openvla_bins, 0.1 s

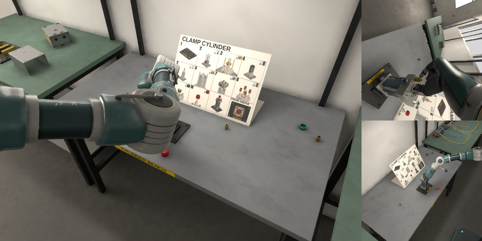R -95 -100 975, 27 30 91, -91 -23 34, 9, tips 15 29 125, 15 64 125, 6 43 73, -10 41 66, -21 39 58. Base. Camera 771, -6 -74 -67

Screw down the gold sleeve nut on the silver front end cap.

128 128 127 128 123 124 24 128 128 128 128 128 128 128 128 128 128 128 128 128 128 128 128 128 128
